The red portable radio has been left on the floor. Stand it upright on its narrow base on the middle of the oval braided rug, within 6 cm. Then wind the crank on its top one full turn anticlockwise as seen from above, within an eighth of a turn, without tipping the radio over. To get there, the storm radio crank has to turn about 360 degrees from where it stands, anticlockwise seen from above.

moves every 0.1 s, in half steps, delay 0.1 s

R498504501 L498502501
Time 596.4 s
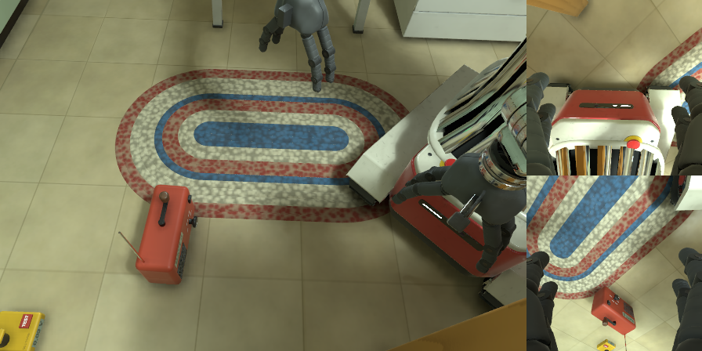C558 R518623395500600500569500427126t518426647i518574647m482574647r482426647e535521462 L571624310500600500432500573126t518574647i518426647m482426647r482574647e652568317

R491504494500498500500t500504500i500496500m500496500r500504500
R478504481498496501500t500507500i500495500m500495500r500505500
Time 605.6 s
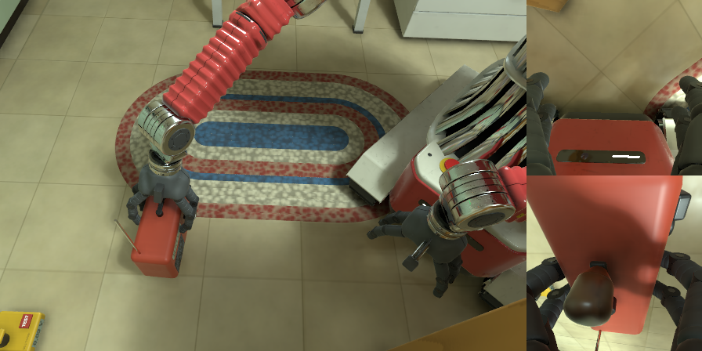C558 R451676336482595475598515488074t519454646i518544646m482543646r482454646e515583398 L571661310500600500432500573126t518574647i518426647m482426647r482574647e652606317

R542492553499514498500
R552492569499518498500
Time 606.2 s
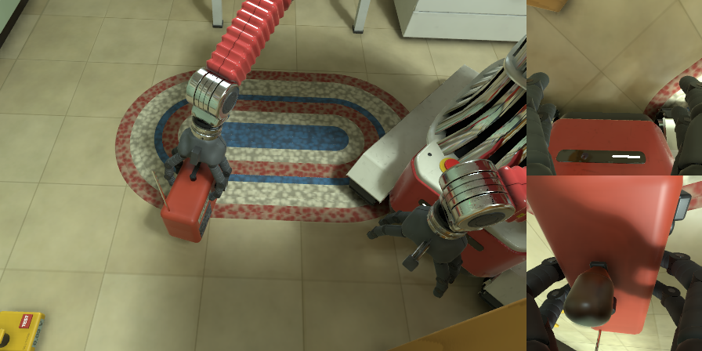C558 R468675358477595477594515468074t519454646i518544646m482544646r482454646e523581426 L571661310500600500432500573126t518574647i518426647m482426647r482574647e652606317

R563496581499522498500
R565498584497522499500
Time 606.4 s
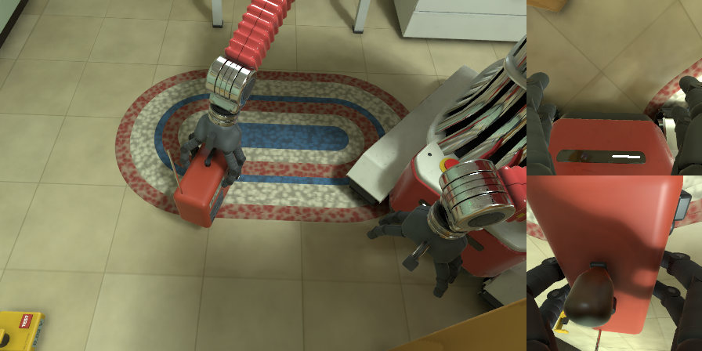C558 R475675366476595479591514460074t519454646i518544646m482544646r482454646e527579435 L571661310500600500432500573126t518574647i518426647m482426647r482574647e652606317

R564500582497522499500
R564500582499522498500e547472565
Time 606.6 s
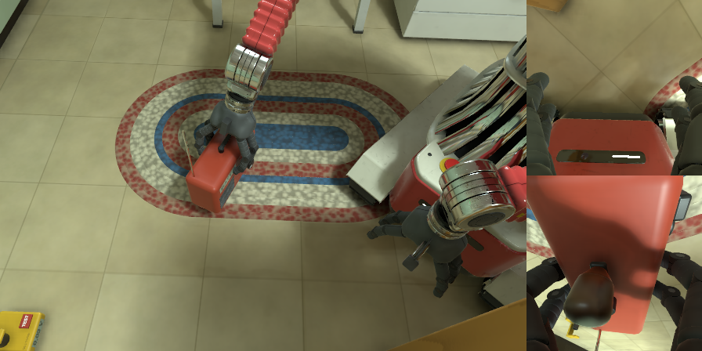C558 R482675376474594480587514453074t519454646i518544646m482544646r482454646e531575443 L571661310500600500432500573126t518574647i518426647m482426647r482574647e652606317

R562500584499522498500
R565502584499522498500
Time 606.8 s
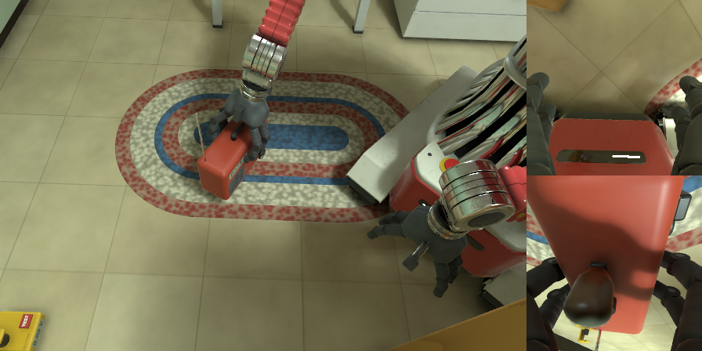C558 R488675384473595482583513446074t519454646i518544646m482543646r482454646e536572450 L571661310500600500431500573126t518574647i518426647m482426647r482574647e652606317

R563500585499522498500
R563500585499522498500
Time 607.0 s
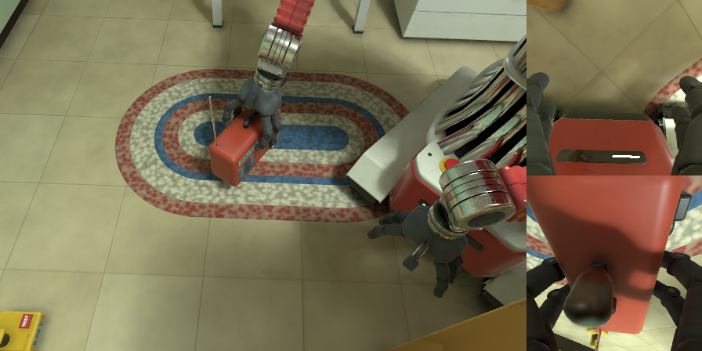C558 R495676393472595484578512439074t519454646i518544646m482544646r482454646e542569456 L571661310500600500432500573126t518574647i518426647m482426647r482574647e652606317

R564504582500520500500
R558514574500514500500e566486531
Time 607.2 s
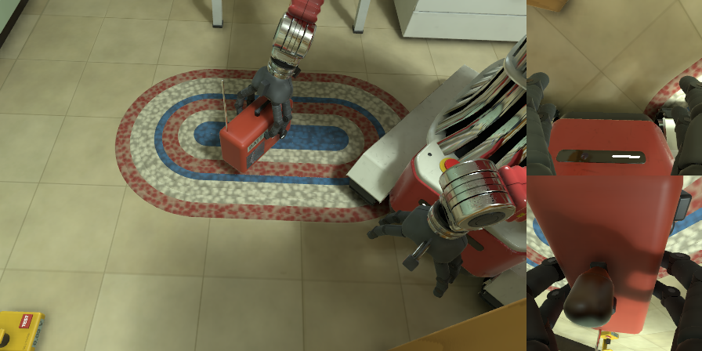C558 R502676403471595485573512432074t519454646i518544646m482544646r482454646e547566462 L571661310500600500432500573126t518574647i518426647m482426647r482574647e652606317

R547526565
R531540544500502500500 L500502500
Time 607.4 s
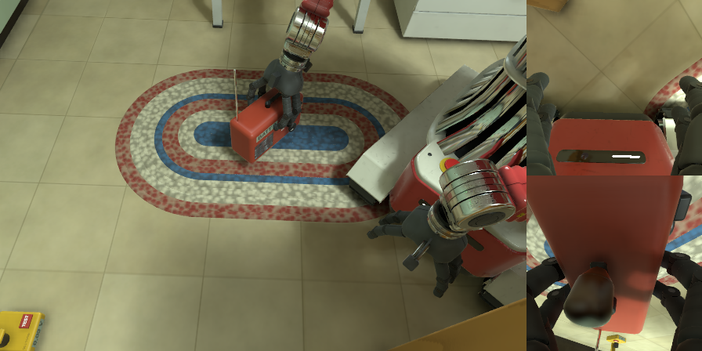C558 R508678410471595487570512429074t519454646i518544646m482543646r482454646e554564465 L571661310500600500432500573126t518574647i518426647m482426647r482574647e652606317

R517546522
R507538507
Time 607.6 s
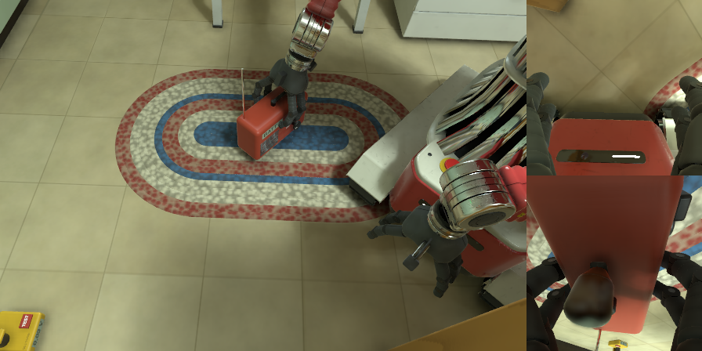C558 R511683414470595487569512429074t519454646i518544646m482544646r482454646e558565466 L571661310500600500431500573126t518574647i518426647m482426647r482574647e652606317

R505526504
R500510500
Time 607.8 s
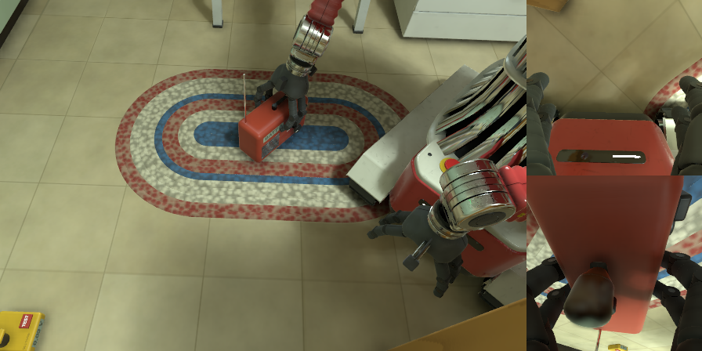C558 R511687415470595487570512429074t519454646i518544646m482544646r482454646e559568464 L571661310500600500432500573126t518574647i518426647m482426647r482574647e652606317

hold
hold
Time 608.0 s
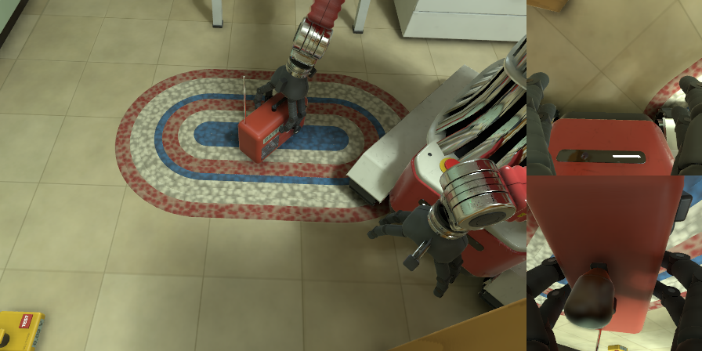C558 R511688415470595487570512429074t519454646i518544646m482544646r482454646e560569463 L571661310500600500432500573126t518574647i518426647m482426647r482574647e652606317

R500506500t500528496i500456488m500456487r500542490
Rt500510500i500484499m500484499r500515500
R501502502t500499500i500500501m500500501r500500501
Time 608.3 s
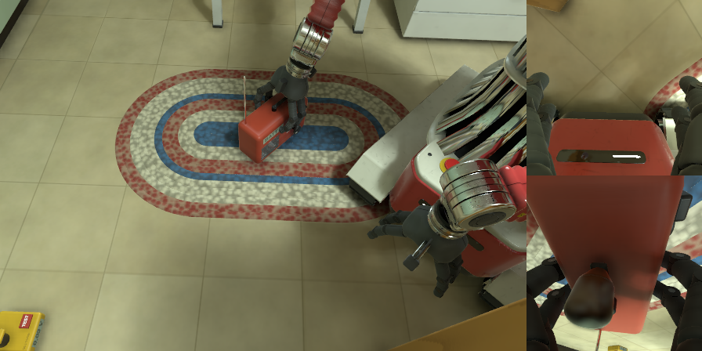C558 R511688415470595487570512429074t519454646i518544646m482544646r482454646e560569463 L571661310500600500432500573126t518574647i518426647m482426647r482574647e652606317

R500500500i500501500m500501500r500499500
R500492500t500499500
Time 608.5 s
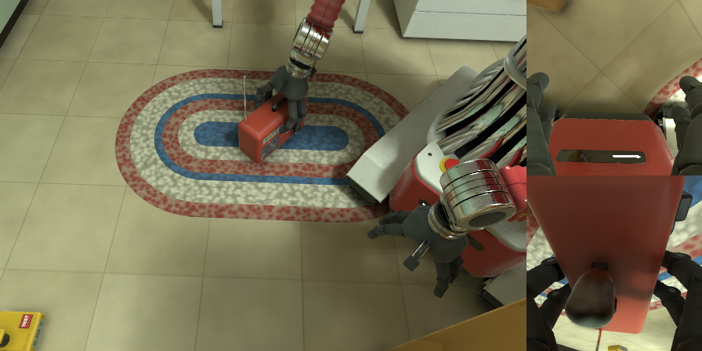C558 R511687415470595487570512429077t518453646i518545647m482545647r482453647e560569463 L571661310500600500432500573126t518574647i518426647m482426647r482574647e652606317

R500482500r500500499
R500464500t500498500i500502500m500502500r500498500
